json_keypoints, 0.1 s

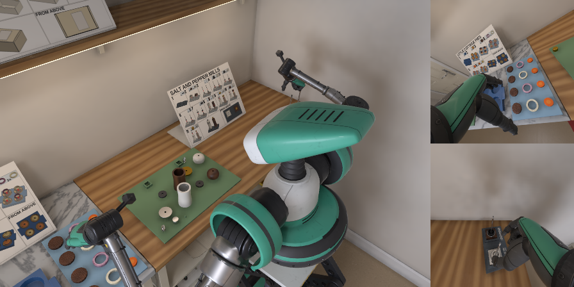R 438 -650 225, 38 -17 -91, -44 -90 -1, 34, tips 15 13 124, 15 81 125, 6 43 74, -10 41 66, -21 40 59. L 342 480 239, 0 0 -100, -96 -26 0, 96, tips 15 12 123, 21 -106 124, 4 -106 125, -13 -107 122, -28 -104 102. Base. Camera -231 600 1037, 52 -55 -65, -73 -69 0
{"right": {"points": [392.8, -629.5, 334.4, 450.1, -625.9, 225.6, 426.1, -674.6, 224.9], "thumb": [14.8, 12.7, 124.0], "index": [14.9, 80.5, 125.1], "middle": [6.4, 43.4, 74.4], "ring": [-10.2, 40.6, 66.2], "little": [-21.4, 39.5, 59.1]}, "left": {"points": [341.9, 480.1, 359.0, 286.2, 464.5, 239.0, 398.0, 495.2, 239.1], "thumb": [15.1, 12.0, 123.1], "index": [21.1, -105.7, 124.2], "middle": [4.0, -106.2, 125.3], "ring": [-12.5, -106.9, 121.5], "little": [-28.1, -104.4, 102.2]}, "base": [0.0, 0.0, 0.000]}

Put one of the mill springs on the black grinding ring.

{"right": {"points": [413.6, -593.5, 348.7, 469.5, -581.4, 239.8, 453.0, -633.0, 239.1], "thumb": [14.4, 12.4, 124.0], "index": [14.9, 81.2, 125.1], "middle": [5.7, 43.8, 74.1], "ring": [-10.3, 40.6, 65.8], "little": [-21.0, 39.6, 59.1]}, "left": {"points": [342.0, 480.3, 358.9, 286.2, 464.6, 238.9, 398.1, 495.3, 238.9]}}
